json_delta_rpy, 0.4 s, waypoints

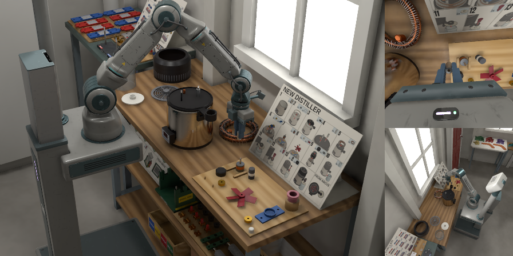R 519 -231 130, 0 -1 -100, 11 -99 1, 14. Base. Camera -460 -1819 1363, 37 75 -55, 90 -44 0

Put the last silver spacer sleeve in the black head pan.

{"arm": {"position": {"x": -55.2, "y": 95.6, "z": 128.7}, "rotation": {"roll": 0.6, "pitch": 0.2, "yaw": -0.5}, "grip": 0.00}}
